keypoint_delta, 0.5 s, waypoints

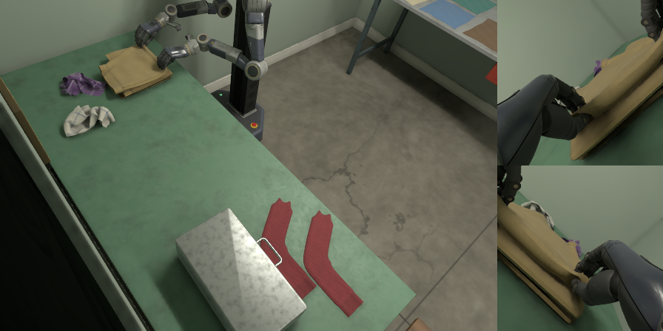R -437 1186 1599, -44 77 -45, -42 -62 -66, 2, tips 18 44 122, 21 61 126, 3 60 126, -12 54 122, -27 56 109. L -314 1184 1450, -53 78 -34, 73 62 29, 2, tips 17 -45 122, 22 -62 126, 4 -62 125, -13 -56 122, -27 -58 109. Base. Camera 2041, 8 80 59, 100 -10 0

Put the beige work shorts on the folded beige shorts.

R511502507496497497500502503t501521490i499483493m501491496r500499499l500500500 L512503504495496498502501500t501479489i498520493m500506498r500501500l500501500 B500500500
